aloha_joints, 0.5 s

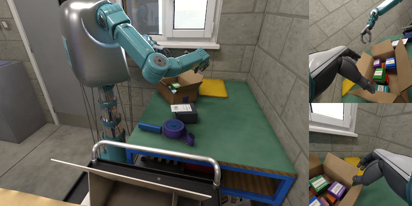R joints 15 53 -15 92 87 -41 0, 507 -314 1063, 14 57 -81, 97 7 22, 30, tips 15 24 124, 22 69 126, 4 69 125. L joints 55 34 -74 99 74 -28 -8, 453 -15 1064, 7 -41 -91, -44 80 -40, 96, tips 15 12 123, 21 -103 125, 4 -106 126. Torso joints 473. Base. Camera -238 -1043 1409, 44 75 -49, 86 -52 -3
[0.961, 0.594, -1.295, 1.720, 1.289, -0.494, -0.141, 1.00, 0.015, 0.012, 0.123, 0.021, -0.103, 0.125, 0.004, -0.106, 0.126, 0.265, 0.917, -0.267, 1.610, 1.512, -0.708, -0.001, 0.31, 0.015, 0.024, 0.124, 0.022, 0.069, 0.126, 0.004, 0.069, 0.125, 0.473, 0.000, 0.000, 0.000]

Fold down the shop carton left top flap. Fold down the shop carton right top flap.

[0.953, 0.551, -1.189, 1.502, 1.908, -0.786, -1.010, 1.00, 0.015, 0.013, 0.123, 0.021, -0.106, 0.124, 0.004, -0.106, 0.126, 0.090, 0.882, -0.111, 1.477, 1.774, -0.708, -0.071, 0.31, 0.015, 0.024, 0.124, 0.022, 0.069, 0.125, 0.004, 0.069, 0.125, 0.473, 0.000, 0.000, 0.000]
